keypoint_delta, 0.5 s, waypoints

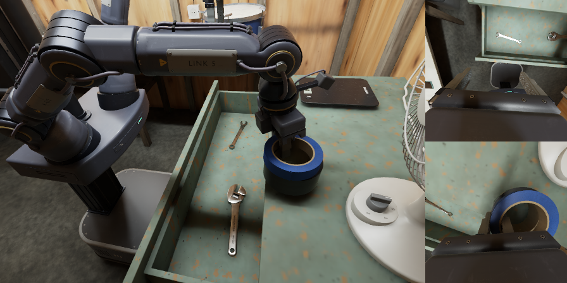R 124 365 370, 17 98 5, 26 1 -97, 21. L -4 202 765, 0 100 0, -22 0 -98, 110. Camera 581, -6 67 74, 100 9 0

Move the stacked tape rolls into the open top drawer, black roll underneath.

R472491573513501466489500504 L500500501499500499499500499
